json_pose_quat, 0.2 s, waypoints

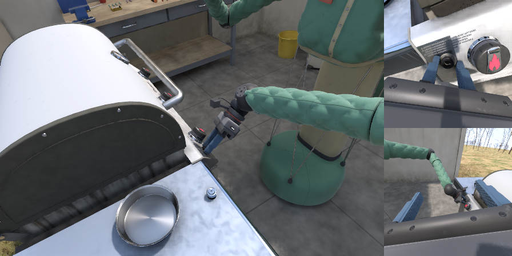R 495 -251 1246, 27 96 -7, 92 -23 32, 110. L 787 100 884, 77 0 -64, -34 -85 -40, 35. Camera 1035 540 1456, -30 -66 -69, -87 49 -9
{"right": {"position": [0.495, -0.251, 1.246], "rotation": [0.318, -0.501, -0.533, -0.603], "gripper": 0.110}, "left": {"position": [0.787, 0.100, 0.884], "rotation": [0.116, -0.870, 0.248, -0.410], "gripper": 0.035}}

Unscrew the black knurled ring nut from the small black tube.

{"right": {"position": [0.495, -0.252, 1.247]}, "left": {"position": [0.786, 0.100, 0.885], "rotation": [0.212, -0.785, 0.453, -0.367]}}
